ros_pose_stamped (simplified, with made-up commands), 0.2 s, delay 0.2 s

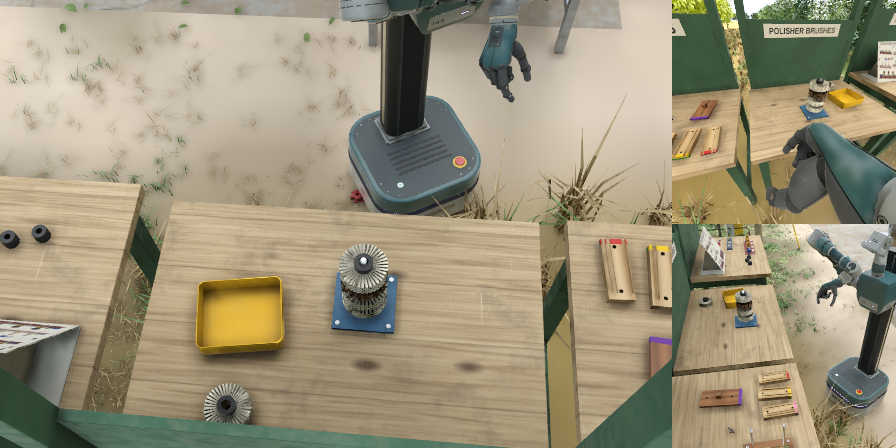R 455 -10 1058, 49 29 -82, 50 -87 -1, 35, tips 15 12 124, 15 81 125, 7 43 75, -10 40 66, -21 39 60. Base. Camera 1283 -728 2329, -46 15 -87, 39 92 -5
pose: {position: {x: 0.4545, y: -0.0097, z: 1.0582}, orientation: {x: -0.922, y: -0.245, z: -0.290, w: 0.083}}
gripper: {position: 0.0351}
thumb: {thumb_x: 0.0153, thumb_y: 0.0123, thumb_z: 0.1244}
index: {index_x: 0.0153, index_y: 0.0815, index_z: 0.1249}
middle: {middle_x: 0.0065, middle_y: 0.0432, middle_z: 0.0746}
ring: {ring_x: -0.0097, ring_y: 0.0402, ring_z: 0.0660}
little: {little_x: -0.0214, little_y: 0.0392, little_z: 0.0599}
base: {forward: 0.0000, left: 0.0000, turn_left: 0.000}

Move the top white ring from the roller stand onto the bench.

pose: {position: {x: 0.4561, y: -0.0107, z: 1.0574}, orientation: {x: -0.922, y: -0.245, z: -0.289, w: 0.083}}
gripper: {position: 0.0350}
thumb: {thumb_x: 0.0154, thumb_y: 0.0129, thumb_z: 0.1243}
index: {index_x: 0.0153, index_y: 0.0816, index_z: 0.1249}
middle: {middle_x: 0.0061, middle_y: 0.0432, middle_z: 0.0742}
ring: {ring_x: -0.0105, ring_y: 0.0402, ring_z: 0.0661}
little: {little_x: -0.0208, little_y: 0.0392, little_z: 0.0597}
base: {forward: 0.0492, left: -0.0082, turn_left: -0.112}
